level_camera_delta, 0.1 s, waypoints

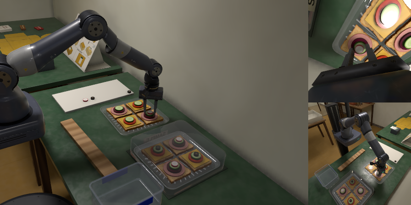R 26 744 1175, 0 100 0, -100 0 4, 37. Base. Camera 1599, 3 51 86, 100 -6 0

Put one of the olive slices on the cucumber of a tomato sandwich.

R498492505499500500500 B500500500
